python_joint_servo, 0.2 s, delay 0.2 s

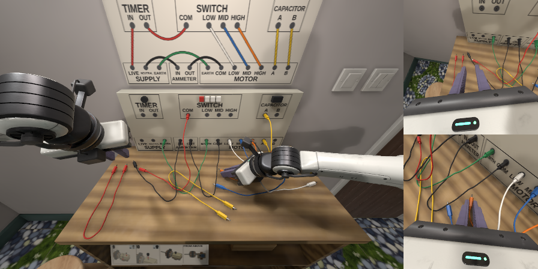R joints 89 49 -106 114 -121 40 -143, 523 -92 877, 47 44 -76, 68 -73 0, 12. L joints 100 55 -78 134 -108 105 -88, 445 251 1048, 55 20 -81, 33 -94 -2, 27. Torso joints 336. Base. Head 1 35. Camera 158 1 1323, 82 1 -57, 2 -100 0
right.servo_j([1.559, 0.856, -1.846, 1.998, -2.110, 0.701, -2.500])
right.gripper.move(0.012)
left.servo_j([1.741, 0.968, -1.360, 2.343, -1.891, 1.832, -1.544])
left.gripper.move(0.027)
torso.move(0.336)
base.move(0.000, 0.000, 0.000)
head.move(0.016, 0.610)

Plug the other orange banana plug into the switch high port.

right.servo_j([1.592, 0.947, -1.825, 2.118, -2.133, 0.777, -2.425])
right.gripper.move(0.007)
left.servo_j([1.740, 0.971, -1.361, 2.343, -1.892, 1.829, -1.546])
